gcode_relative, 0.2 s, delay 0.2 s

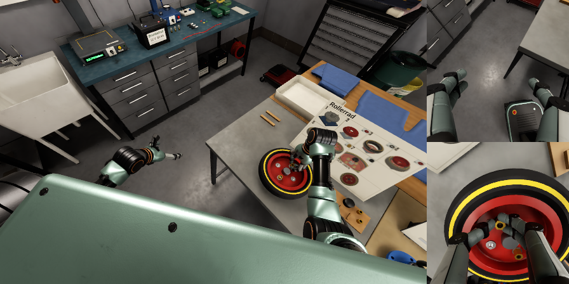R 500 -290 89, 0 0 -100, -88 -48 0, 6, tips 0 -13 145, 12 8 146, -12 14 147. L 403 300 151, 60 -11 -79, -18 -98 0, 107, tips 0 63 145, 12 -61 147, -12 -62 147. Base. Camera 120 15 797, 50 12 -86, 23 -97 0

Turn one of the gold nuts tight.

T1 G91 G1 X0.0 Y0.0 Z0.0 A0.0 B0.0 C0.0 S0.0
T1 M100 (thumb) 0.0 -5.0 2.7
T1 M100 (index) 0.0 3.9 1.6
T1 M100 (middle) 0.0 5.0 2.0
T2 G91 G1 X0.0 Y0.0 Z0.0 A0.0 B0.0 C0.0 S106.9
